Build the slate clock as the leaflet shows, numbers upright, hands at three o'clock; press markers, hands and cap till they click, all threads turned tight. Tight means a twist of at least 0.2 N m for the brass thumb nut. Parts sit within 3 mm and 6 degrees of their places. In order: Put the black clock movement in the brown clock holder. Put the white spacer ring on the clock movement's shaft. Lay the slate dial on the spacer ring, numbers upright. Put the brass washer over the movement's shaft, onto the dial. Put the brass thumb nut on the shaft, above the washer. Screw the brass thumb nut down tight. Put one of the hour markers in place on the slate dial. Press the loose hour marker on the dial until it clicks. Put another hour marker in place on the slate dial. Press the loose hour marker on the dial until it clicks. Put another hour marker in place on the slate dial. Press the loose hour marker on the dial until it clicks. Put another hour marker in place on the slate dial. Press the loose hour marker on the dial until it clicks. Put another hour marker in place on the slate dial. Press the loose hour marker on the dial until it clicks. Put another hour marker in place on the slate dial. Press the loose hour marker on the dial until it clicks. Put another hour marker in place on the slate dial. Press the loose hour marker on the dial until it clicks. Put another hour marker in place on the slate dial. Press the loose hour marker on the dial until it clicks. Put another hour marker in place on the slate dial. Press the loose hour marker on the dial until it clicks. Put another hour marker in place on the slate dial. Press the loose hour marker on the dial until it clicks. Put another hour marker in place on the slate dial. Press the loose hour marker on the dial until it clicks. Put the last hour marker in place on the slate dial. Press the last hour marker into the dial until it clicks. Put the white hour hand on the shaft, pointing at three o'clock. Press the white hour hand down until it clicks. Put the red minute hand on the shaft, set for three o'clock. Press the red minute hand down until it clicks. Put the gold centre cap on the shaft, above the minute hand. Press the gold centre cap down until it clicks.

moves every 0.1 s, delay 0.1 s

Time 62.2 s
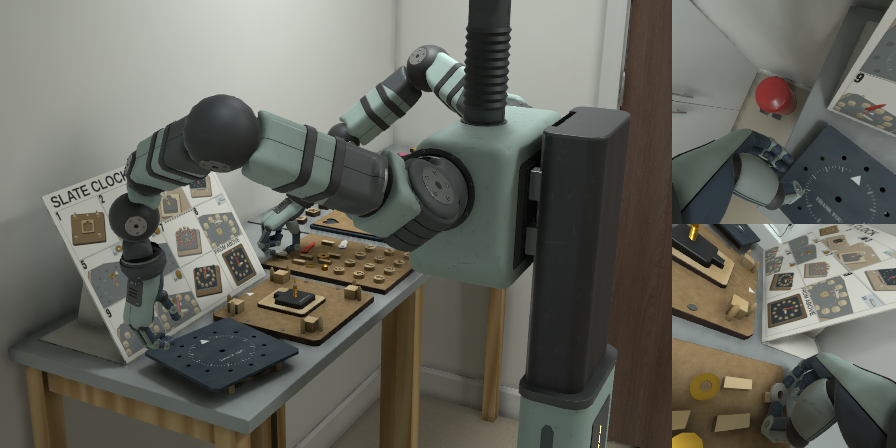C520 R470682706500600500408500462011t514522590i515554590m505536560r492534553e546588715 L437662579548571552548429552023t513478605i518443605m503443605r490442602e467572526

R501490500r500500498e504497501
R501489500t500506498i500495499m500500497r500500498
R501485500i500494498r500500498
R501482499
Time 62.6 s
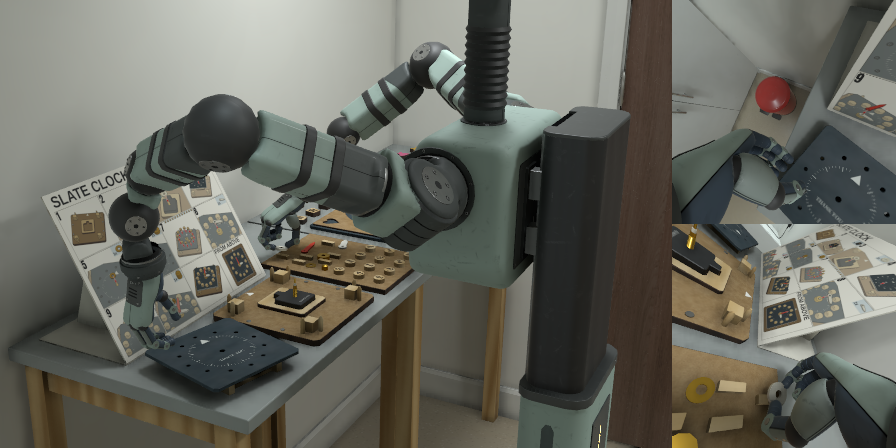C520 R470678706500600500408500462010t515522591i515554592m505536557r492534551e548586715 L437662579548571552548429552023t513478605i518443605m503442605r490442602e467572526

R502479493i501494498m500500498r500500498
R503478485
R506485471
R508494458m500501498r500501499
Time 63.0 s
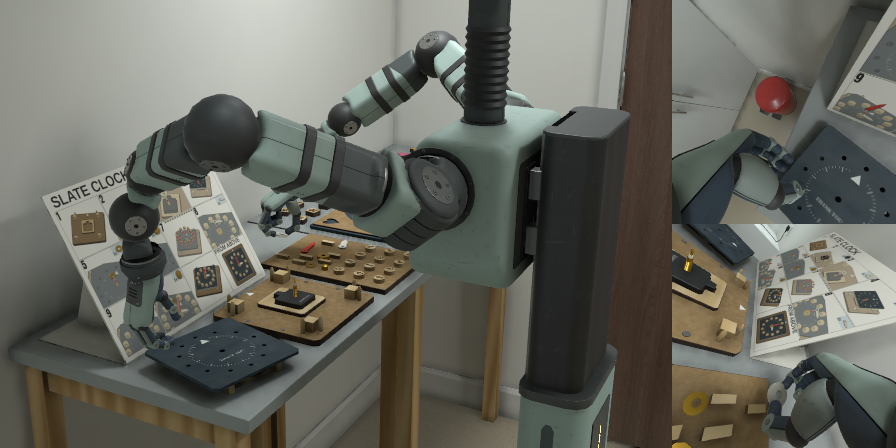C520 R471670703500600500408500462010t514522591i515553591m505537555r492534549e551580714 L437662579548571552548429552023t513478605i518443605m503442605r490442602e467572526

R508498452
R508499451
R509499451e489496493
R510499451r500501499
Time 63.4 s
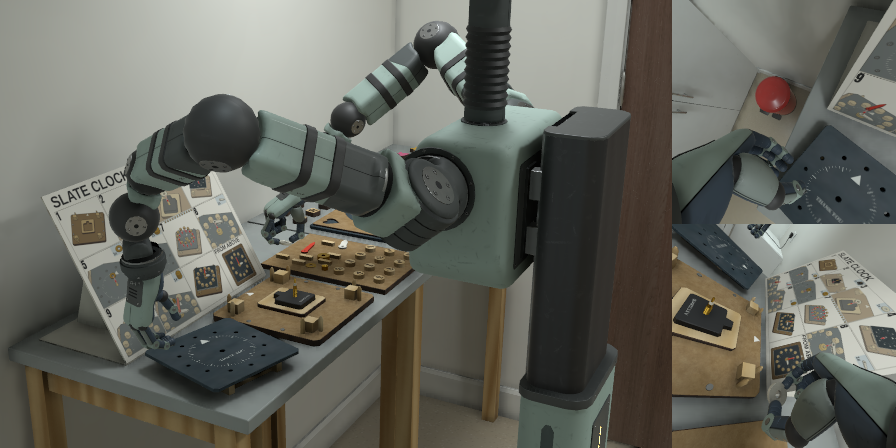C520 R474668683500600500408500462010t514522591i515553591m505537553r492535548e549576712 L437662579548571552548429552023t513478605i518443605m503443605r490442602e467572526

R510499451
R509499452
R508499456
R507500463
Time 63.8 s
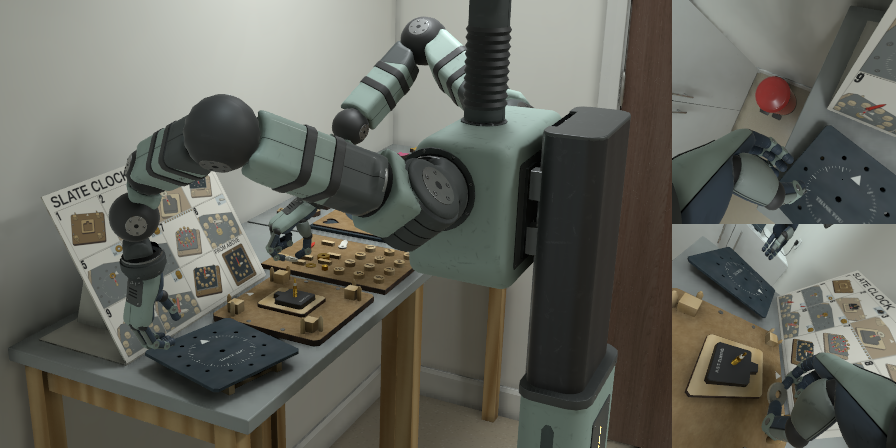C520 R478668662500600500408500462010t514522591i515553591m505538553r492536547e541573706 L437662579548571552548429552023t513478605i518443605m503443605r490442602e467572526

R505501473
R504502483
R503504491
R502504496t501507496
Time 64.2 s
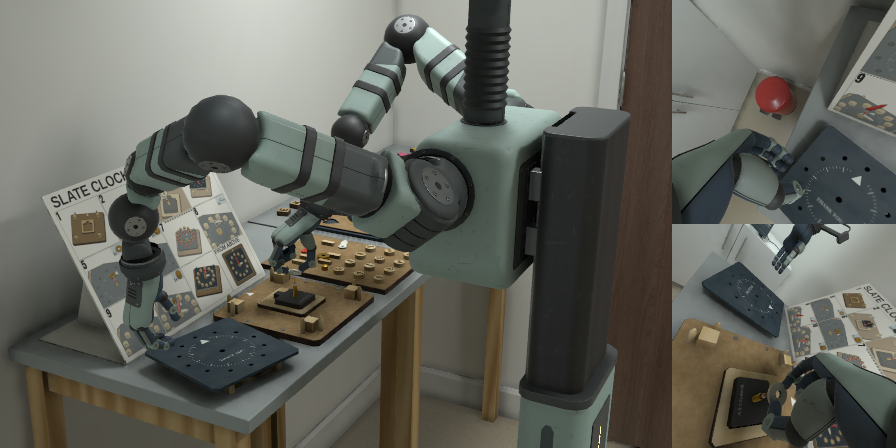C520 R480669649501600500408501462010t514522591i515553591m505538553r492536547e534572700 L437662579548571552548429552023t513478605i518443605m503442605r490442602e467572526

R501502499
R501500500
hold
hold
